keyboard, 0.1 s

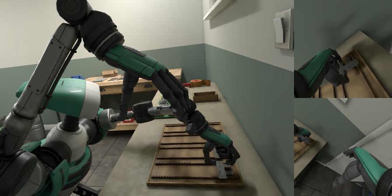R -7 130 386, -1 100 0, 98 1 -17, 96, tips 15 -12 123, 21 106 124, 4 106 125, -13 107 122, -28 104 102. L 195 421 631, 0 100 -1, -98 0 20, 16, tips 17 -25 107, 17 -69 108, 7 -43 74, -10 -40 66, -21 -39 59. Base. Camera 1304, -3 25 97, 99 13 0

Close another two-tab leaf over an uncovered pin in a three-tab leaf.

L> f1
